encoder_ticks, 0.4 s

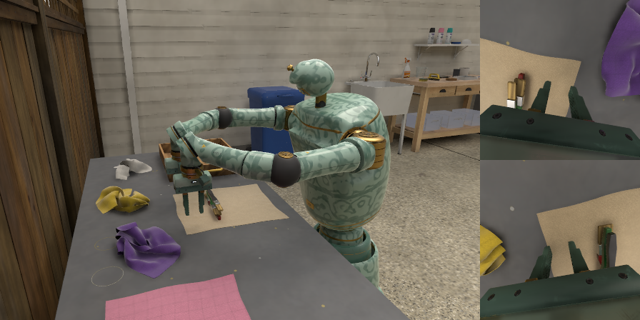R joints 111 14 -93 63 129 -108 -7, 646 -90 48, -1 1 -100, -100 0 1, 32. L joints 106 16 -83 65 126 -117 -2, 645 98 57, 0 0 -100, 100 -1 0, 34. Torso joints 166. Base. Camera 821 1053 563, -31 -89 -33, -94 33 0
3308,2211,987,2770,3518,818,1972,32,3257,2226,1103,2790,3479,712,2030,34,166,0,0,2048

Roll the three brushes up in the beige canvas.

3273,2199,985,2747,3470,851,1952,32,3215,2172,1107,2719,3415,755,1986,31,166,0,0,2048
